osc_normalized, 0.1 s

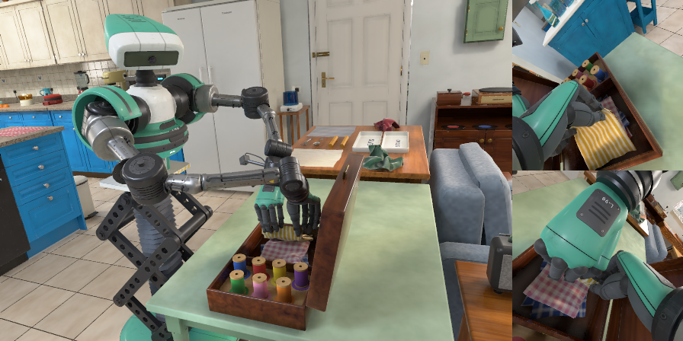R 572 -153 97, 0 -1 -100, 0 100 -1, 0, tips 15 36 126, 22 50 126, 4 49 127, -12 47 122, -28 49 110. L 482 -157 94, 2 0 -100, 0 100 0, 0, tips 14 -37 126, 21 -51 126, 3 -50 127, -13 -47 122, -27 -49 110. Base. Camera 810 -987 564, -37 87 -32, 93 36 -9

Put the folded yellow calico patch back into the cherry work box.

[0.000, -0.039, -0.028, 0.000, 0.000, 0.000, 1.00, 0.000, 0.000, 0.000, 0.000, 0.000, 0.000, 0.000, 0.000, 0.000, 0.000, 0.000, 0.000, 0.000, 0.000, 0.000, 0.001, -0.041, -0.028, 0.000, 0.000, 0.000, 1.00, 0.000, 0.000, 0.000, 0.000, 0.000, 0.000, 0.000, 0.000, 0.000, 0.000, 0.000, 0.000, 0.000, 0.000, 0.000, 0.000, 0.000, 0.000]
